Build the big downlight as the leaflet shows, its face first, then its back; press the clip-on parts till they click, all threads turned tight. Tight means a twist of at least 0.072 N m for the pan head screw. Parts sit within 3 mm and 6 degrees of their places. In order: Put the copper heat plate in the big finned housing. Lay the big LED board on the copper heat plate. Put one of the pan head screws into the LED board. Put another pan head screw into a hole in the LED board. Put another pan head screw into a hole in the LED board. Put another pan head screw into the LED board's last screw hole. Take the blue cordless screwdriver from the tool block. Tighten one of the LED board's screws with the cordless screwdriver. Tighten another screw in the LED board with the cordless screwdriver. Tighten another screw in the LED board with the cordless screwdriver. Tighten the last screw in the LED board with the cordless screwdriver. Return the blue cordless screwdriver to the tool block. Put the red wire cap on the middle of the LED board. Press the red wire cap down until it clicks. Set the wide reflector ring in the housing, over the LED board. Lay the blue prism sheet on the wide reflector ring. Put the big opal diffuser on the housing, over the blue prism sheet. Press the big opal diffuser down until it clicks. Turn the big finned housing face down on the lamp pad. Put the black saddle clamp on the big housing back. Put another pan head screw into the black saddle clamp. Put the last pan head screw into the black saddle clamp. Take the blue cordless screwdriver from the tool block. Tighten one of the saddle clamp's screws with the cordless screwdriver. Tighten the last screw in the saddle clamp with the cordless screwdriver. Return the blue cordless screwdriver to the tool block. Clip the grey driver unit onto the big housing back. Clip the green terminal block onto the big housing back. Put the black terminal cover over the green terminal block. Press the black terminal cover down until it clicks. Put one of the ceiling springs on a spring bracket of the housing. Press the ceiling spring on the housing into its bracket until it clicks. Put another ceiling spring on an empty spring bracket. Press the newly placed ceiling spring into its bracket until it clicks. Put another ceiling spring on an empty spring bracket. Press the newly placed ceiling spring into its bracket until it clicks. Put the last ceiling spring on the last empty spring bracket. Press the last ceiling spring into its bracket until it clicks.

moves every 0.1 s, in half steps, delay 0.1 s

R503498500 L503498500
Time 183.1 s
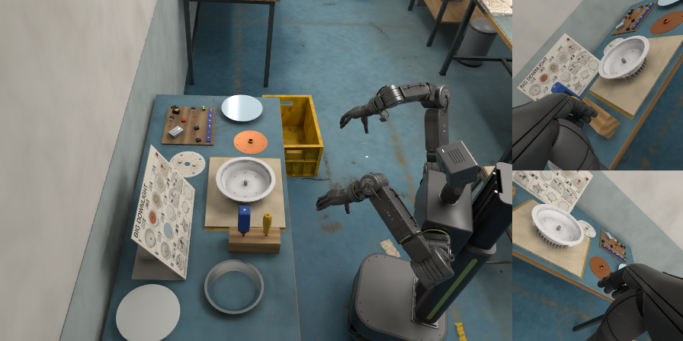C546 R609778576500600500404500529081t513490603i518589604m503590605r489590602l476588586e692759607 L579789484500600500596500471081t513510603i518411604m503410605r489410602l476412586e638767415

hold
Ri501500500r500491501l500498501
Rm501500500r500464495l502480506
Ri502500500m502500500r502446473l505455497
Rr502456456l506448473
Rl504466460
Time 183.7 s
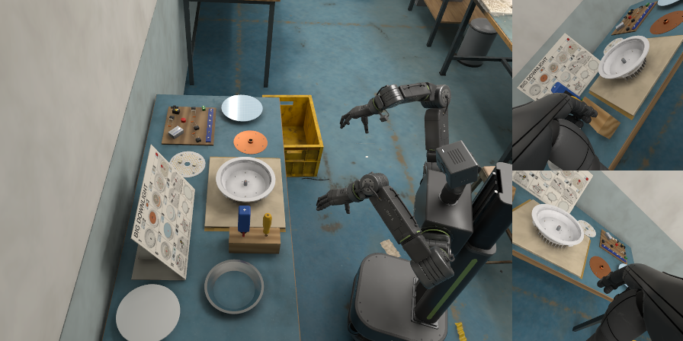C546 R609778576500600500404500529081t513490603i519589604m505590605r490543588l479555589e692759607 L579789484500600500596500471081t513510603i518411604m503410605r489410602l476412586e638767415

hold
Rl500500487
Rr500500498l500501497
R503498500r500500498l500500498 L503496500
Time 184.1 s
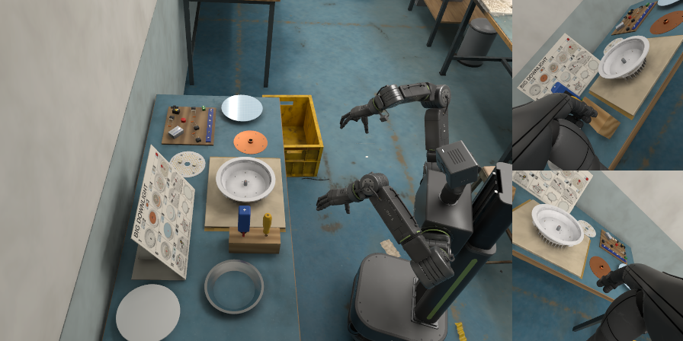C546 R609778576500600500404500529081t513489603i520589604m505590605r491533559l482532552e692759607 L579789484500600500596500471081t513510603i518411604m503410605r489410602l476412586e638767415

R503490500e499490501 L503490500e499490501
R503478500r500500498e499480501 L503478500e499478501
R503466500e499466501 L501466499e499466501
R503456500e499456499 L501454499e499456501
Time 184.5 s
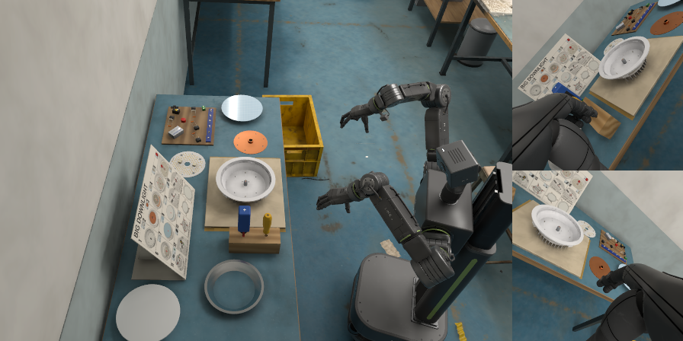C546 R609776576500600500404500529081t513489603i520589604m505590605r491533557l482532550e692756607 L579786484500600500596500471081t513510603i518411604m503410605r489410602l476412586e638764415

R501444499r500501499e497448497 L501444499e499450501
R501434499e496444496 L503434500e499444504
R503436500e497444497 L501438501e499444504
R503442500e499446499 L501442501e500444503
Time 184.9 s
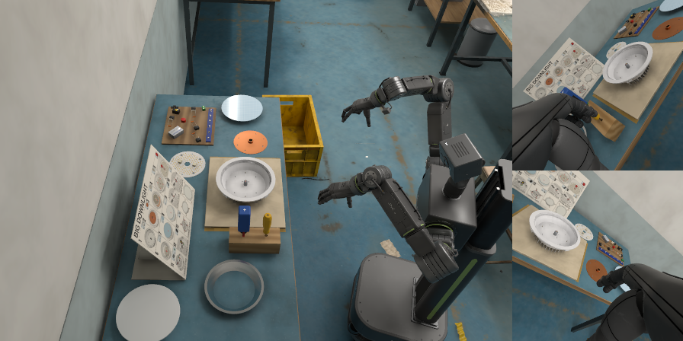C546 R608766576500600500404500529081t513489603i520589604m505590605r491534556l482532550e692747606 L579777484500600500596500471081t513510603i518411604m503410605r489410602l476412586e638755415

R501446501e500448500 L503446500e499446501
R501446501e497448500 L503446500e500446500
R503444500e497446500 L503444500e499446501
R503444500e499446499 L503444500e499446501
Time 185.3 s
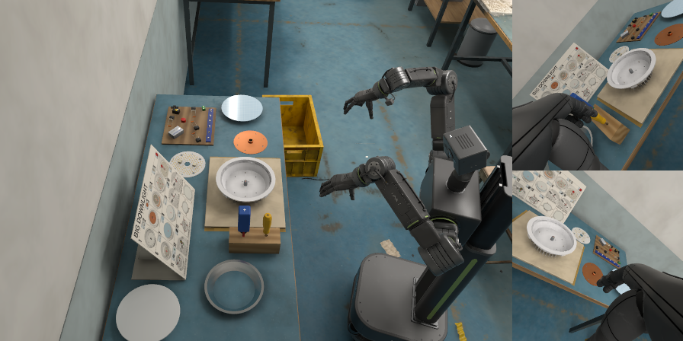C546 R608757576500600500404500529081t513489603i520589604m505590605r491534556l482532550e692738606 L579768484500600500596500471081t513510603i518411604m503410605r489410602l476412586e638746415

R503446500e500446500 L503446500e499446501
R503446500e499446499 L503444500e499446501
R503446500e499448501 L503446500e499446501
R503446500e497448500 L503446500e499446501
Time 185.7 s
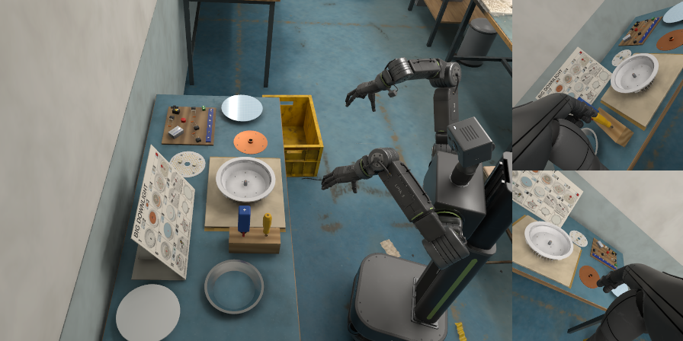C546 R609748576500600500404500529081t513489603i520589604m505590605r491534556l482532550e692729606 L579758484500600500596500471081t513510603i518411604m503410605r489410602l476412586e638737415

R503448500e499448501 L503448500e499448501
R503448500e499448499 L503446500e499448501
R503450500e500448500 L503448500e499450501
R503448500e499448499 L503448500e499450501
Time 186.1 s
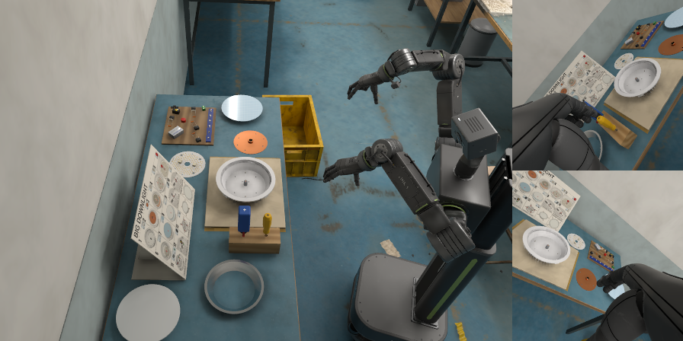C546 R609739576500600500404500529081t513489603i520589604m505590605r491534556l482532550e692720606 L579750484500600500596500471081t513510603i518411604m503410605r489410602l476412586e638728415

R503448500e497450500 L503450500e499450501
R503450500e499450501 L503450500e500450500
R503448500e497448500 L501448499e499448501
R503446500e497448500 L503446500e499448501
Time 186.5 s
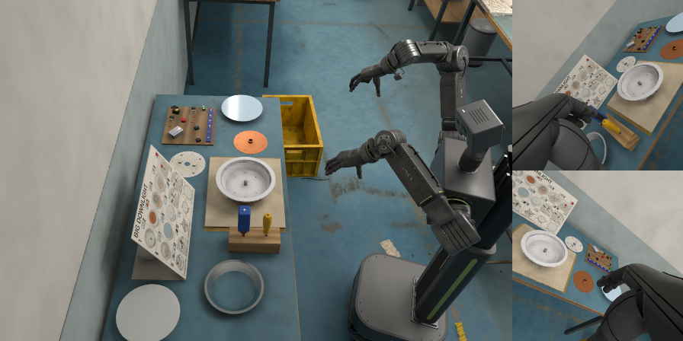C546 R609731576500600500404500529081t513489603i520589604m505590605r491534556l482532550e692711606 L579741484500600500596500471081t513510603i518411604m503410605r489410602l476412586e638719415

R503448500e497448500 L503448500e499448501
R501450499e499448501 L503450500e497448500
R503456500e500448503 L503456500e499448499
R503464500e500456503 L503464500e497456497
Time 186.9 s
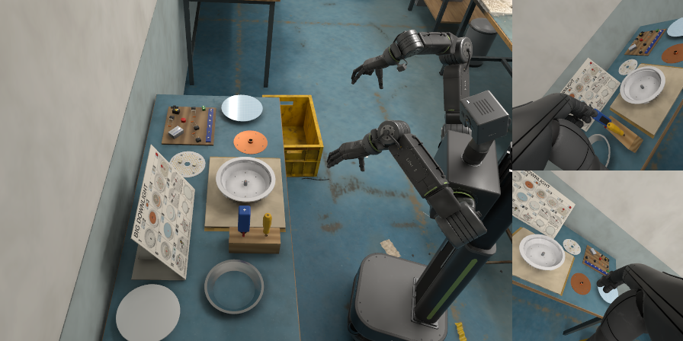C546 R608722576500600500404500529081t513489603i520589604m505590605r491534556l482532550e692703606 L579733484500600500596500471081t513510603i518411604m503410605r489410602l476412586e638711415

R503476500e500470503 L503476500e499470499
hold
hold
hold
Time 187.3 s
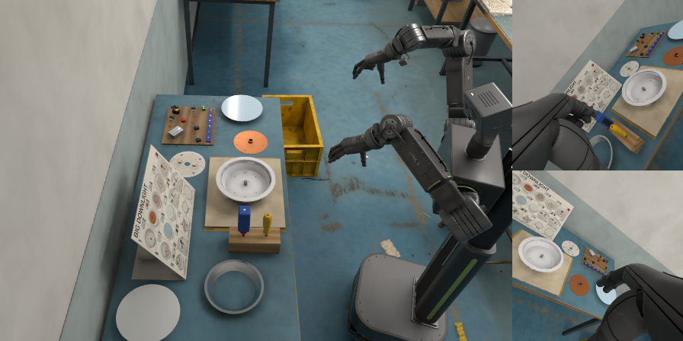C546 R609719576500600500404500529081t513489603i520589604m505590605r491534556l482532550e692699607 L579729484500600500596500471081t513510603i518411604m503410605r489410602l476412586e638707415

hold
B502498502
B507493507
B513486513
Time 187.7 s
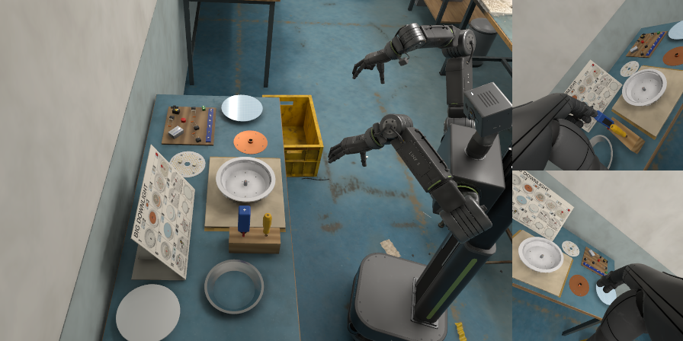C546 R608718576500600500404500528081t513489603i520589604m505590605r491534556l482532550e691699608 L579729484500600500596500472081t513510603i518411604m503410605r489410602l476412586e638707416

B520480518
B526475523
B531470529
B535466533
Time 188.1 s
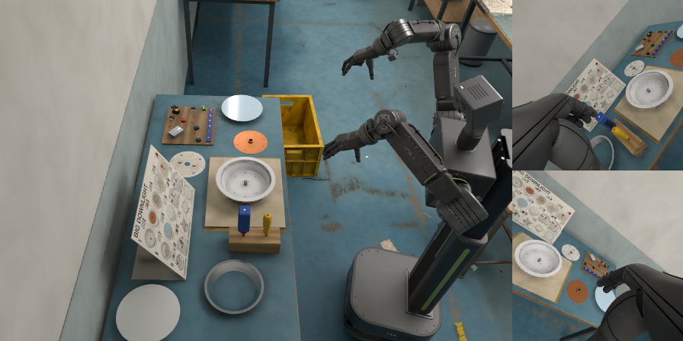C546 R595718583500600500402500522081t513489603i520589604m505590605r491534556l482532550e676699620 L573729489500600500598500478081t513510603i518411604m503410605r489410602l476412586e637707424

B539462537
B543458541
B547455544
B550454545
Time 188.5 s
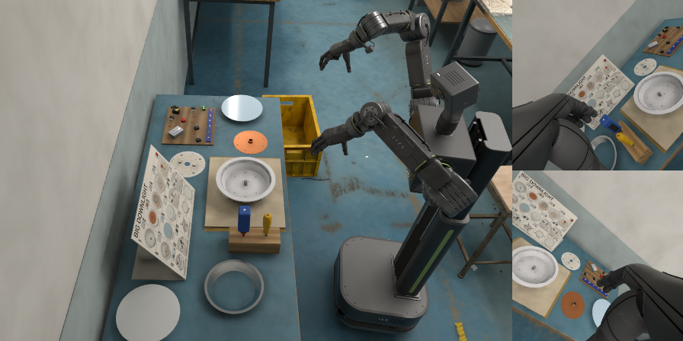C546 R574718591500600500400500510081t513489603i520589604m505590605r491534556l482532550e650699638 L563729495500600500600500490081t513510603i518411604m503410605r489410602l476412586e634707439

B551453546
B551452547
B551451548
B551452547
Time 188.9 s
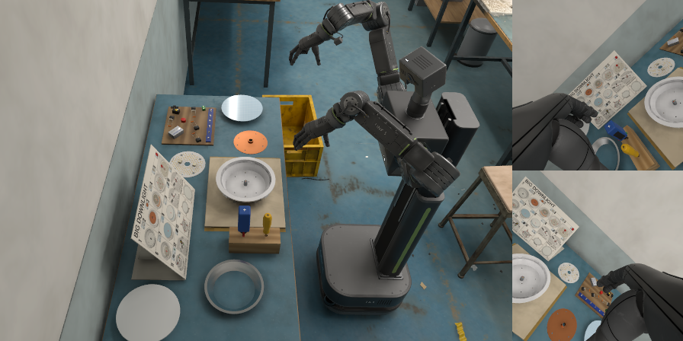C546 R547719598500600500400500496081t513489603i520589604m505590605r491534556l482532550e616699655 L549729502500600500600500504081t513510603i518411604m503410605r489410602l476412586e629707456

B549454545
B546456543
B543459540
R506498497 B539462537
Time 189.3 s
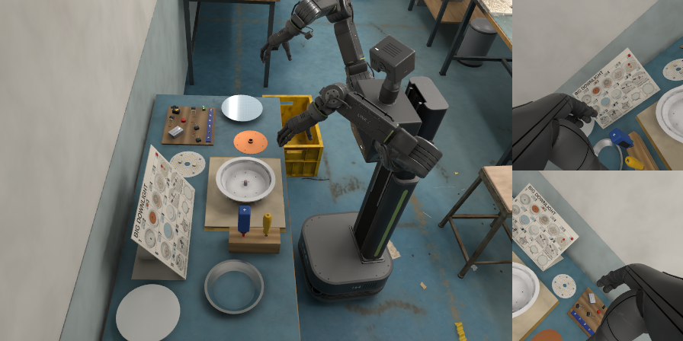C546 R521719601500600500401500483081t513489603i520589604m505590605r491534556l482532550e583699666 L537729506500600500598500517081t513510603i518411604m503410605r489410602l476412586e621707470

B534466532
B529471528
B524477523
B519482517
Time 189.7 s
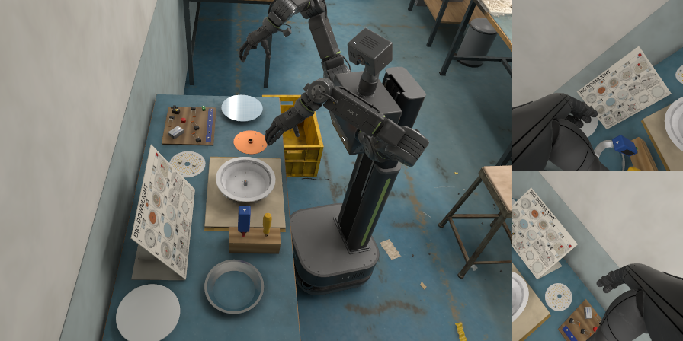C546 R505719601500600500403500474081t513489603i520589604m505590605r491534556l482532550e560699671 L528729508500600500597500526081t513510603i518411604m503410605r489410602l476412586e616707479

B513487512
B506493506
hold
hold
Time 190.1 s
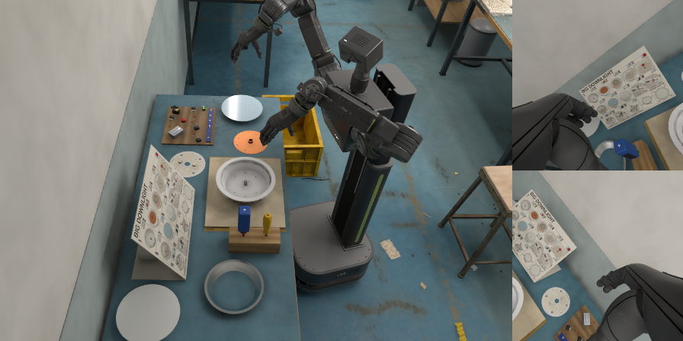C546 R500719601500600500404500472081t513489603i520589604m505590605r491534556l482532550e554699673 L526729508500600500596500528081t513510603i518411604m503410605r489410602l476412586e614707482

hold
hold
hold
hold
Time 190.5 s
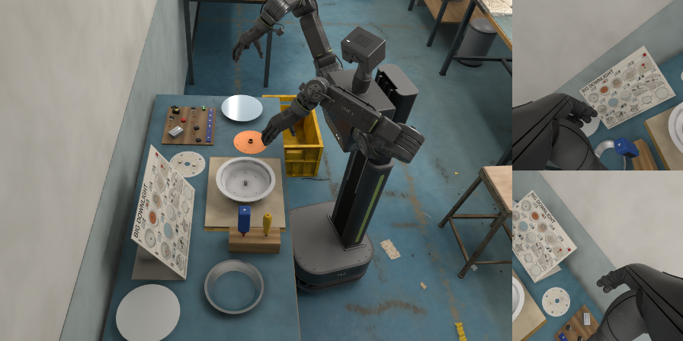C546 R501719600500600500404500472081t513489603i520589604m505590605r491534556l482532550e554699672 L526729507500600500596500528081t513510603i518411604m503410605r489410602l476412586e614707482

hold
hold
hold
hold
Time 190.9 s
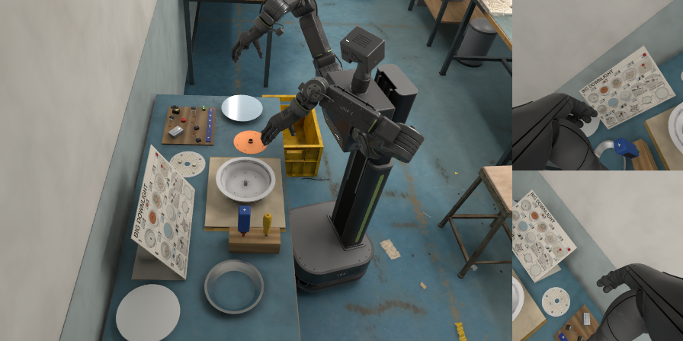C546 R501718601500600500404500472081t513489603i520589604m505590605r491534556l482532550e554699672 L527729507500600500596500528081t513510603i518411604m503410605r489410602l476412586e614707482

hold
R504484507500498500500t500503501i500494501m500497500e508494497 L506518494500504500500e500520483
R506476514500494500500t500509501i500488501m500491500e517492503 L514540486500508500500e503542463
R511508525500490500500t500512501i500486501m500488500e514506525 L524570473500516500500e513568445
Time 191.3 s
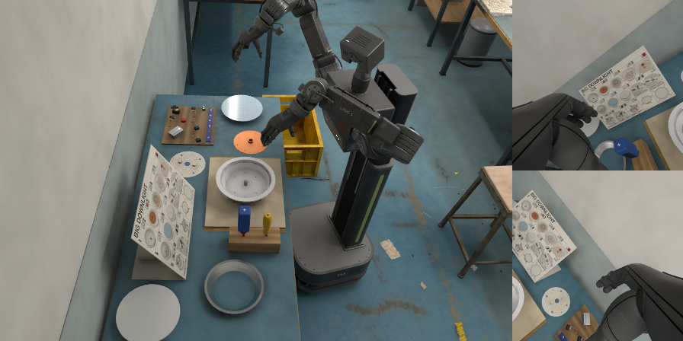C546 R501717602500600500404500471079t513493604i520583605m505586605r491534556l482532550e555698672 L527732507500600500597500526081t513510603i518411604m503410605r489410602l476412586e614710479

R513556533500486500500t500512500i500488500m500488500e506530554 L528594463500520500500e518594433
R514600540500484500500t500511500i500489500m500488500e487558572 L531612458500524500500e527612431
R513620541500482500500t500512500i500489500m500488500e476576578 L531620455500526500500e531626435
R511628540500482500500t500507500i500496500m500488500e466588576 L532624453500526500500e539630446
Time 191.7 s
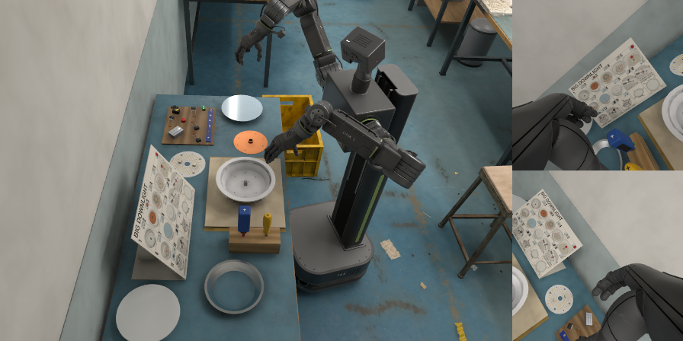C546 R503730607500600500407500463049t513507605i520567606m505571605r491534556l482532550e555706683 L532749499500600500599500513081t513510603i518411604m503410605r489410602l476412586e618727468

R511630537500482500500t500505500i500495500m500495500e468594569 L534626452500528500500e544630459
R513630533500482500500t500504500m500496500e473594564 L538626450500526500500
R511630531500482500500m500498500e476600558 L538624450500526500500
R511630531500482500500t500504500 L535616456499524499500
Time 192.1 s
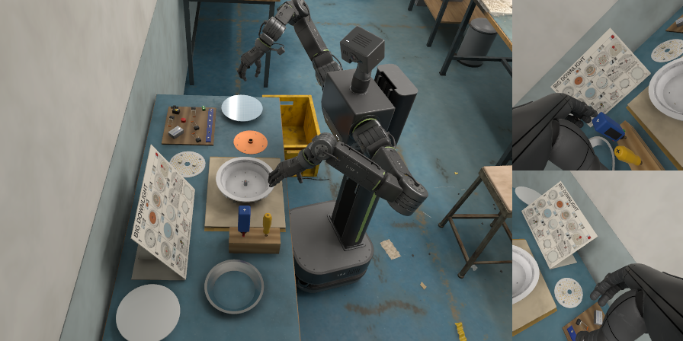C546 R504752613499600500412500453037t513513605i520563606m505564605r491534556l482532550e550722694 L537770491499600500600501498081t513510603i518411604m503410605r489410602l476412586e627749462

R511632531499482499500t500507499i500496499m500496499r500500499l500501499 L530604462499522499500
R510632530499482499500t500501500i500500499m500499500 L524582470499518499500
R511632528500482500500i500501500 L518558479500514500500
R510632527501482499500t500498500m500502500l501500501e509594534 L511532489
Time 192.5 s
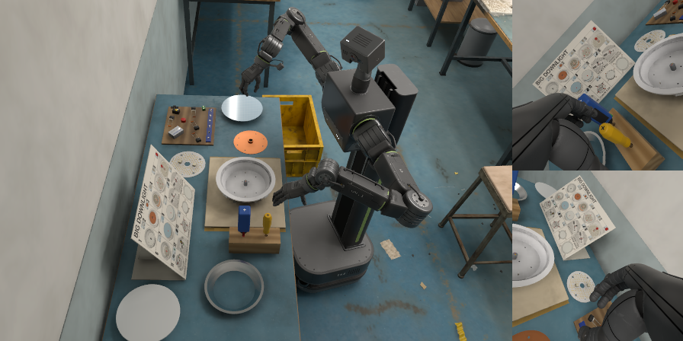C546 R506775617500600500417500444032t513517604i520562605m505562605r491534555l482533549e550738702 L541786485500600500599500486081t513510603i518411604m503410605r489410602l476412586e634761463

R511632525500482500500m500501500r500500501e514592528 L506514494
R509632525500482500500e518586524
R509632525500482500500
R509632523500482500500
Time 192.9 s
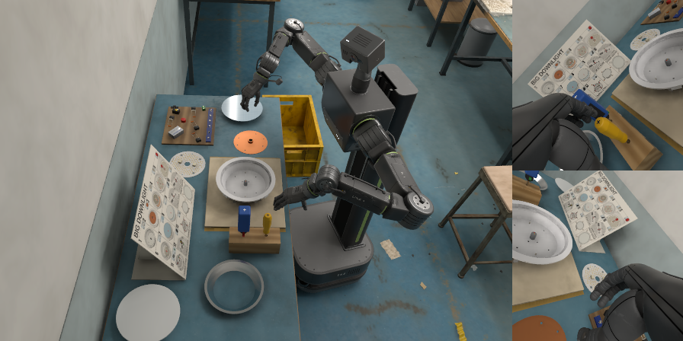C546 R507797621500600500424500435034t513516604i520563605m505563605r491534556l482533550e552753707 L542788484500600500599500485081t513510603i518411604m503410605r489410602l476412586e635762463

R509634520500482500500
R509634520500482500500
R507632518500482500500e500532500 Le499496499
R507624516500484500500 L501500501
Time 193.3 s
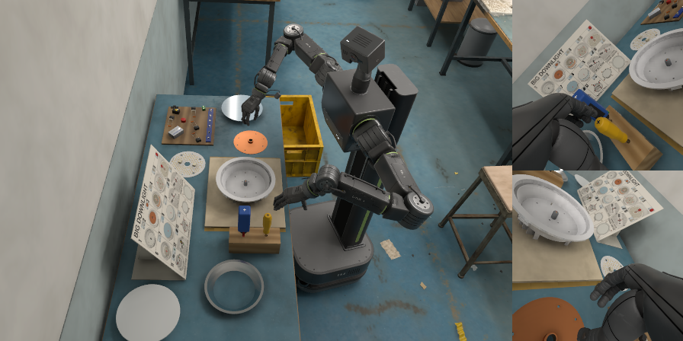C546 R508820625501600500431500428034t513516604i520563605m505563605r491534556l482533550e554759708 L542788484500600500599500485081t513510603i518411604m503410605r489410602l476412586e635762463

R506612511499486501500
R504586507499488501500
R503562503
R503534503
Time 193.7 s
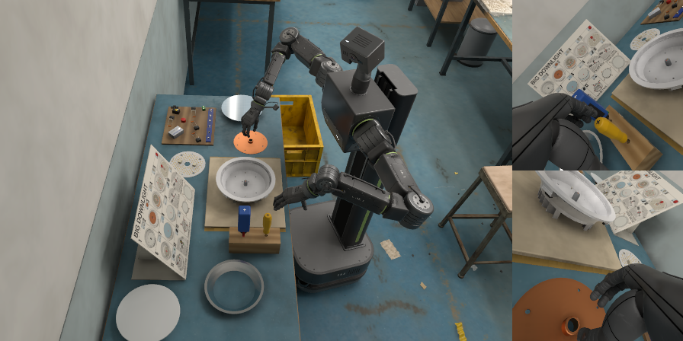C546 R508836626500600500437500423034t513516604i520563605m505563605r491534556l482533550e551762707 L542788484500600500599500485081t513510603i518411604m503410605r489410602l476412586e635762463

R501516501501498501500
hold
hold
hold
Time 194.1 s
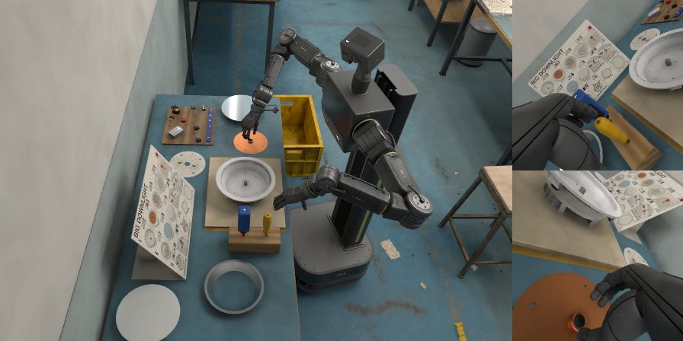C546 R508839626500600500437500422034t513516604i520563605m505563605r491534556l482533550e550763706 L542788484500600500599500485081t513510603i518411604m503410605r489410602l476412586e635762463

hold
hold
R503498500 L504498501
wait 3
R501498501 L501498501
hold
hold
R503516503
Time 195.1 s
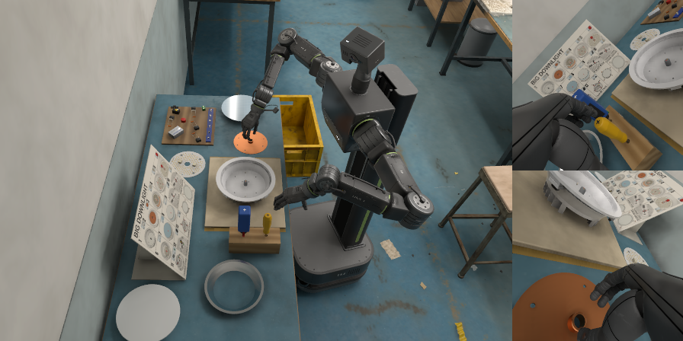C546 R508838626500600500437500422034t513516604i520563605m505563605r491534556l482533550e550763706 L542788484500600500599500485081t513510603i518411604m503410605r489410602l476412586e635762463

R503534503
R503544503e489518492
R501542501e489520492
R503528500e493514496
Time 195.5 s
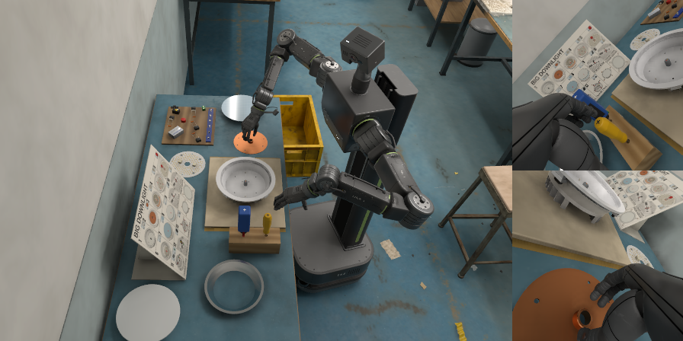C546 R508844626500600500437500422034t513516604i520563605m505563605r491534556l482533550e549765705 L542788484500600500599500485081t513510603i518411604m503410605r489410602l476412586e635762463

Re499510499
hold
Rt500502500i500497500m500497500
Rt500505500i500495500m500495500
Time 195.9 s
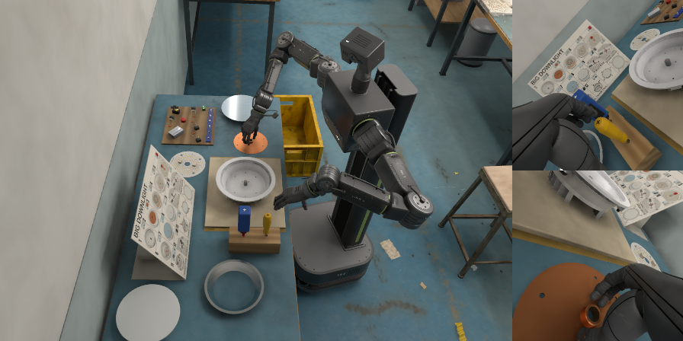C546 R509846626500600500437500422034t513516604i520563605m505562605r491534556l482533550e548766705 L542788484500600500599500485081t513510603i518411604m503410605r489410602l476412586e635762463

Ri500495500
Rt500504500i500495500m500495500
Rt500503500i500495500m500495500
Rt500503500i500495500m500495500
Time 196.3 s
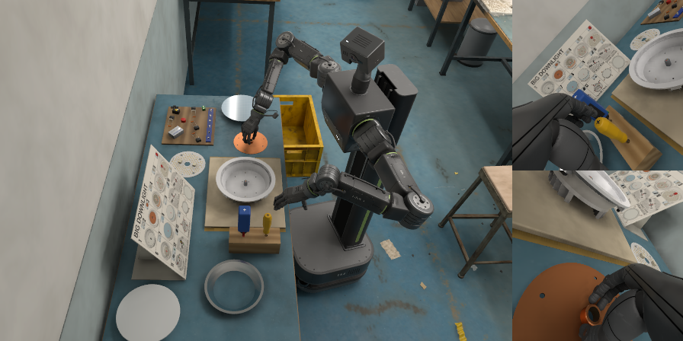C546 R509846626500600500437500422023t513521604i520557605m505557605r491534556l482533550e548766705 L542788484500600500599500485081t513510603i518411604m503410605r489410602l476412586e635762463

Rt500503500i500495500m500495500
Rt500504500i500494500m500501500
Rt500503499i500497499m500498499r500500499l500500499
Rt501512497i499494498m500494497r500500498l500500498
Rt501515495i498493497m500491496r500500497
Rm500492497l501500498
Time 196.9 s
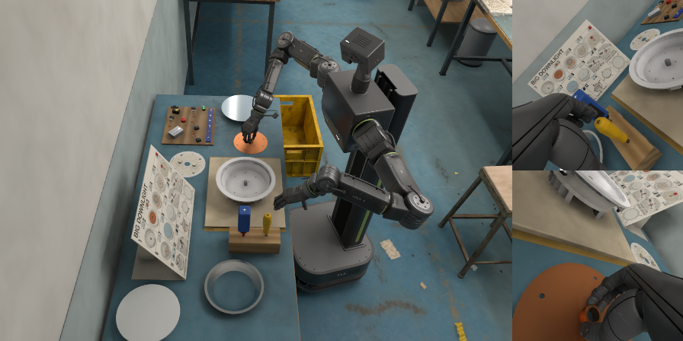C546 R509846626500600500437500422017t513524604i520553605m505554605r492534554l482533549e548766705 L542788484500600500599500485081t513510603i518411604m503410605r489410602l476412586e635762463

Rt501515496i499492497m499491497r500500498l501500498
Rr500500498
Rr500500498l500500498
Rm500492497r500500498l500500498
hold
Rr500500498l500500498
hold
R501496501
